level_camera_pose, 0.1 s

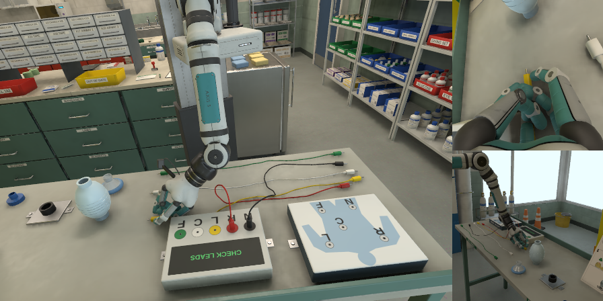R -244 523 493, -74 64 -21, 62 77 18, 21, tips 0 31 92, 20 -7 147, -2 -10 125, 7 -12 108, -19 -6 147. Base. Camera 1381, -5 54 84, 100 10 0
R439631373426564479562577518021t500500500i500500500m500500500r500500500l500500500 B500500500

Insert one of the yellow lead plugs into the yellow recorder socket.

R438633373426564479562577518029t500497508m492495488r505495485
